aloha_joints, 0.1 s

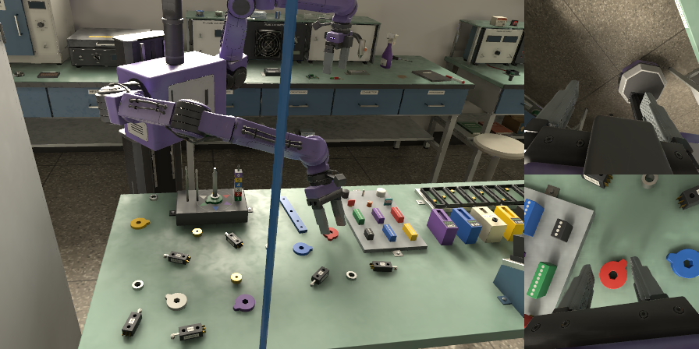R joints 99 -3 59 46 73 69 45, 720 -31 33, 49 -10 -87, -19 -98 0, 55. L joints 166 -14 -42 93 52 -104 -9, 417 413 324, 0 0 -100, 0 -100 0, 94. Torso joints 621. Base. Camera 1099 -852 698, -53 68 -51, 77 63 5
[2.896, -0.243, -0.740, 1.622, 0.912, -1.812, -0.163, 1.00, 1.731, -0.045, 1.022, 0.794, 1.278, 1.206, 0.779, 0.58, 0.621, 0.000, 0.000, 0.000]

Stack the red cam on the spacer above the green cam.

[2.896, -0.243, -0.740, 1.622, 0.912, -1.812, -0.163, 1.00, 1.703, -0.054, 1.016, 0.779, 1.270, 1.186, 0.793, 0.58, 0.621, 0.000, 0.000, 0.000]
